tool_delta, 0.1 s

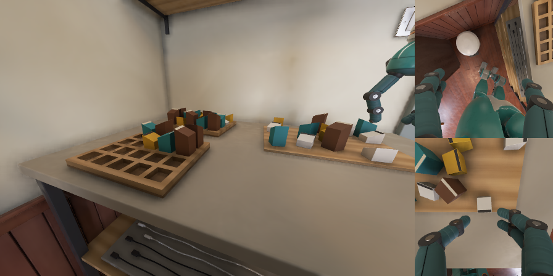R 421 62 308, -1 100 0, 95 1 -31, 45, tips 0 -32 145, 12 31 147, -12 31 147. L -285 -97 -8, -1 100 1, 67 0 74, 126, tips 0 75 145, 12 -74 147, -12 -74 147. Base. Head -26 20. Camera 977, 0 34 94, 100 0 0

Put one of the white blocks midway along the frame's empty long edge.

R501500520499500500501t500500500i500500500m500500500 B500500500
